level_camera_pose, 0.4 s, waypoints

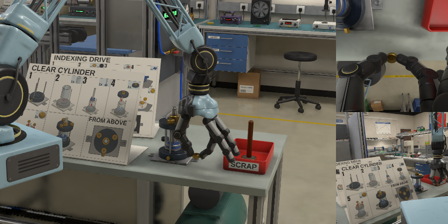R 97 532 1573, 0 100 0, 93 0 -35, 16, tips 0 -21 176, 30 111 168, 0 18 178, -30 112 167. Camera 602, 1 26 97, 100 -2 0
R524633643500600500593500465016t500500500i500500500m500500500r500500500

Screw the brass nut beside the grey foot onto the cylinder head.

R508615651500600500600500502001t500513494i500487508m500479491r500489506
